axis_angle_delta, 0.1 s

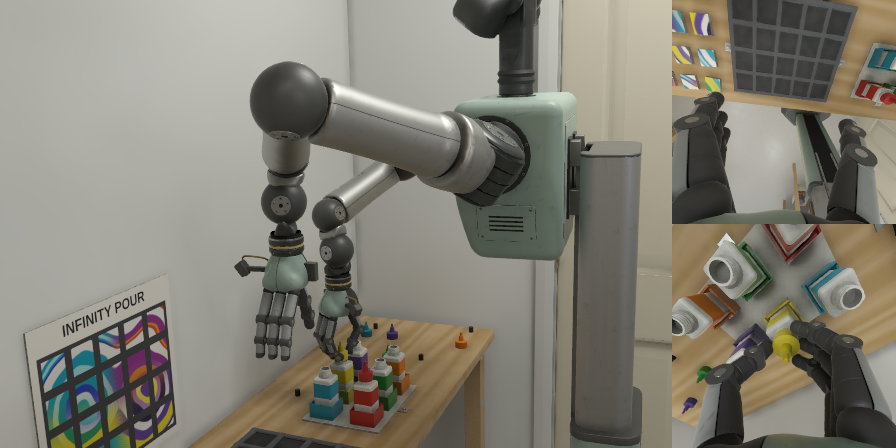R 461 -116 944, -1 0 -100, 60 80 0, 27, tips 0 -21 145, 23 16 145, 0 24 147, -23 16 145. L 392 275 1125, 0 0 -100, 0 -100 0, 126, tips 0 76 145, 23 -74 147, 0 -74 147, -23 -74 147. Base. Camera -159 1394 1575, 37 -91 -20, -93 -37 -4

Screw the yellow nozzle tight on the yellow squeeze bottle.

right position: 0.1 0.1 0.0; rotation: 0.00 0.00 -1.00 28.4; gripper: 1.2; thumb: 0.0 0.7 -0.2; index: 0.0 0.1 0.0; middle: 0.0 -1.1 -0.3; ring: 0.0 0.0 0.0
base: 0.0 0.0 0.0
